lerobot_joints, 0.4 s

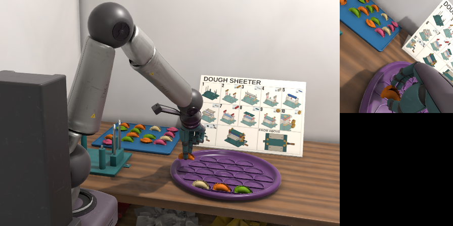R joints 76 18 37 114 33 28 -72, 437 -231 76, 1 0 -100, 100 4 1, 26, tips 14 25 125, 24 67 125, 6 66 125, -10 41 61, -21 40 55. Torso joints 571. Base. Camera -701 -413 547, 94 20 -28, 22 -98 3
{"j1.pos": 75.6, "j2.pos": 18.4, "j3.pos": 36.8, "j4.pos": 114.0, "j5.pos": 33.4, "j6.pos": 27.8, "j7.pos": -71.8, "grip.pos": 27, "thumb_x.pos": 14.5, "thumb_y.pos": 25.2, "thumb_z.pos": 124.6, "index_x.pos": 23.8, "index_y.pos": 66.5, "index_z.pos": 125.5, "middle_x.pos": 6.2, "middle_y.pos": 66.4, "middle_z.pos": 124.9, "ring_x.pos": -9.7, "ring_y.pos": 41.0, "ring_z.pos": 60.9, "little_x.pos": -21.3, "little_y.pos": 40.1, "little_z.pos": 54.8, "t1.pos": 570.6, "forward.pos": 0.0, "left.pos": 0.0, "turn_left.pos": 0.0}

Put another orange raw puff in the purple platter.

{"j1.pos": 81.2, "j2.pos": 23.1, "j3.pos": 36.8, "j4.pos": 114.9, "j5.pos": 35.2, "j6.pos": 25.7, "j7.pos": -79.9, "grip.pos": 12, "thumb_x.pos": 15.7, "thumb_y.pos": 29.0, "thumb_z.pos": 123.2, "index_x.pos": 23.4, "index_y.pos": 63.7, "index_z.pos": 124.9, "middle_x.pos": 6.2, "middle_y.pos": 65.6, "middle_z.pos": 124.7, "ring_x.pos": -9.8, "ring_y.pos": 41.1, "ring_z.pos": 60.9, "little_x.pos": -20.9, "little_y.pos": 40.1, "little_z.pos": 54.5, "t1.pos": 570.6, "forward.pos": -0.1, "left.pos": -0.2, "turn_left.pos": 0.0}
